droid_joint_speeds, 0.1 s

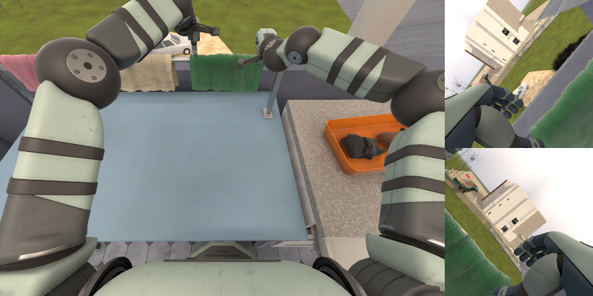R joints 110 26 74 80 41 38 -46, 722 -121 1133, 56 0 -83, 83 -1 56, 52, tips 13 7 105, 18 71 105, 3 71 105, -11 72 102. L joints 120 -1 46 43 44 -14 -33, 738 86 1143, 22 0 -98, -98 1 -22, 51, tips 12 -7 104, 18 -71 105, 3 -72 105, -11 -72 102. Torso joints 757. Base. Head 0 57. Camera 126 -1 1477, 54 0 -84, 0 -100 0

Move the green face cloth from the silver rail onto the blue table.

[0.00, 0.00, 0.00, 0.00, 0.00, 0.00, 0.00, 0.36, 0.000, 0.000, 0.000, 0.000, 0.000, 0.000, 0.000, 0.000, 0.000, 0.000, 0.000, 0.000, 0.00, 0.00, 0.00, 0.00, 0.00, 0.00, 0.00, 0.36, 0.000, 0.000, 0.000, 0.000, 0.000, 0.000, 0.000, 0.000, 0.000, 0.000, 0.000, 0.000, 0.000, 0.000, 0.000, 0.00, 0.00, 0.00]
